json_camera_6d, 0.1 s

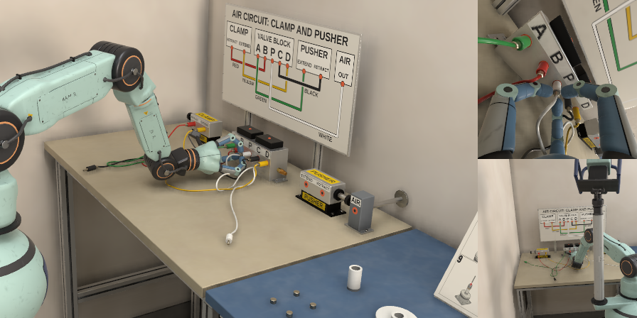R 11 -12 1859, 87 -8 49, 47 -19 -86, 15, tips 0 -16 133, 13 8 132, -13 7 131. Base. Camera 671, 4 -94 -34
{"arm": {"position": [0.011, -0.012, 1.859], "rotation": [-0.164, -0.979, 0.125, 0.467, -0.189, -0.864], "gripper": 0.015, "thumb": [0.000, -0.016, 0.133], "index": [0.013, 0.008, 0.132], "middle": [-0.013, 0.007, 0.131]}, "base": [0.000, 0.000, 0.000]}

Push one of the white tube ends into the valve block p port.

{"arm": {"position": [0.008, -0.014, 1.856], "rotation": [-0.164, -0.979, 0.125, 0.467, -0.188, -0.864], "gripper": 0.028, "thumb": [0.000, -0.022, 0.132], "index": [0.018, 0.011, 0.132], "middle": [-0.019, 0.011, 0.132]}, "base": [0.000, 0.000, 0.000]}
